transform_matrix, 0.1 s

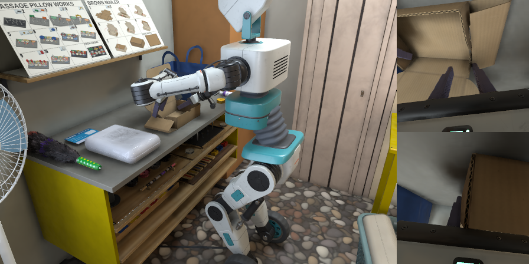R 551 -135 29, 84 4 -54, -5 100 -1, 9. L 531 89 75, 51 -22 -83, -5 96 -28, 51. Base. Camera -456 1198 624, 50 -76 -42, -84 -55 -2
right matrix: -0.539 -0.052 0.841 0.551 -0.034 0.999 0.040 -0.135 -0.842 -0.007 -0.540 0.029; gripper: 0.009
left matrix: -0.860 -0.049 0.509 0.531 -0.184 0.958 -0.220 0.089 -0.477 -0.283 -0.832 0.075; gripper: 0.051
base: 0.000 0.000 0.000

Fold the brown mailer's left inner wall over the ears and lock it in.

right matrix: -0.544 -0.057 0.837 0.550 -0.031 0.998 0.048 -0.131 -0.839 0.000 -0.545 0.022; gripper: 0.000
left matrix: -0.838 -0.049 0.544 0.536 -0.119 0.988 -0.095 0.086 -0.533 -0.145 -0.834 0.063
